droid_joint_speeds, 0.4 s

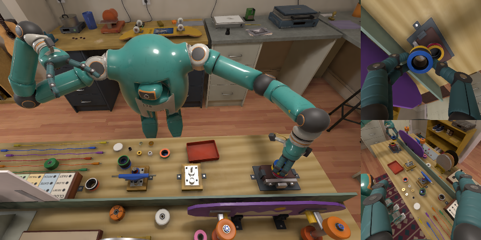R joints 44 74 56 142 -59 97 -64, 278 -239 1214, 61 59 -53, 74 -67 10, 126, tips 0 -75 146, 12 74 147, -12 74 147. L joints 66 68 -22 73 -109 105 143, 560 461 946, 8 -1 -100, -66 75 -6, 38, tips 0 27 145, 12 -29 147, -12 -26 146. Torso joints 443. Base. Camera 808 72 1543, -67 5 -74, 12 99 -4

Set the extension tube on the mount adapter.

[0.00, 0.00, 0.00, 0.00, 0.00, 0.00, 0.00, 0.00, 0.000, 0.000, 0.000, 0.000, 0.000, 0.000, 0.000, 0.000, 0.000, 0.26, -0.03, -0.30, -0.78, -0.02, -0.08, -0.18, 0.82, 0.000, 0.000, 0.000, 0.000, 0.000, 0.000, 0.000, 0.000, 0.000, 0.000, 0.000, 0.000, 0.000]
